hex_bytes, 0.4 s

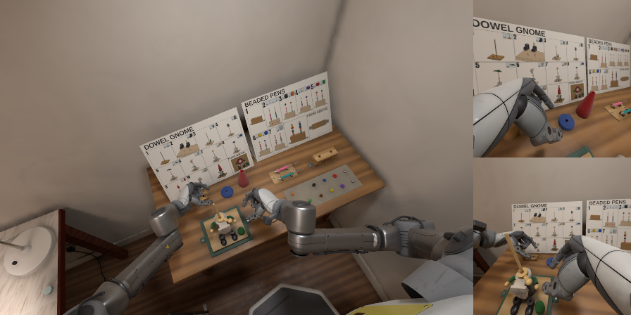R -38 796 284, -59 80 -13, -21 0 98, 17, tips 15 27 134, 16 74 135, 7 47 80, -11 44 72. L -196 874 382, 65 73 19, 29 -1 -96, 27, tips 14 -21 134, 16 -81 135, 7 -47 80, -11 -44 71. Camera 983, -8 84 53, 100 9 0

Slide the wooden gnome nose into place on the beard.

7FB7FE8068018067F3D3C80080080080080080080080080080080080071B63E98B7608278AABD4800800800800800800800800800800800800
